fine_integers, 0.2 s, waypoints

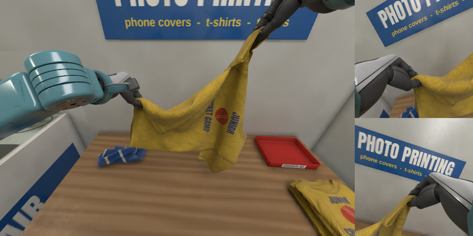R 547 -193 584, 50 39 -77, 87 -24 44, 0, tips 15 38 125, 22 49 125, 4 46 125. L 532 116 412, 42 -30 -85, -90 -21 -38, 0, tips 16 -38 125, 22 -51 126, 5 -46 124. Base. Head 0 33. Camera 150 0 604, 84 0 -55, 0 -100 0
54726,-19284,58372,22071,19204,10459,0,1476,3799,12504,2155,4905,12527,408,4552,12468,53196,11587,41168,-22525,19452,-8321,0,1591,-3751,12511,2209,-5073,12583,466,-4645,12427,0,0,0,1,5773

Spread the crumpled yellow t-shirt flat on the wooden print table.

54040,-19755,58136,21324,20542,10001,0,2018,7553,10447,1799,2378,11120,583,3506,11824,53278,13426,44046,-21288,20444,-7768,0,2038,-7583,10459,1750,-2443,11171,506,-3626,11788,3,4,0,9,5802
